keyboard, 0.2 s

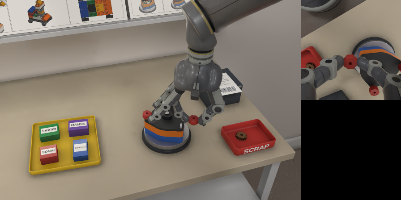R 114 576 672, 0 100 0, -97 0 23, 21, tips 0 -24 176, 30 104 173, 0 20 178, -30 104 173. Base. Camera 1514, 0 61 79, 100 0 0

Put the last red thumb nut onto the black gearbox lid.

> a5 w4 e20 x15
